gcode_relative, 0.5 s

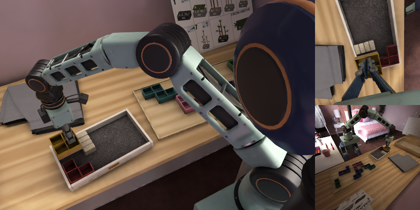R 504 391 90, 1 0 -100, -99 -10 -1, 2. Camera -118 366 876, 59 -29 -76, -45 -89 -2

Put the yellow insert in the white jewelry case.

G91 G1 X0.0 Y0.3 Z-10.8 A-0.1 B0.1 C0.3 S0.0
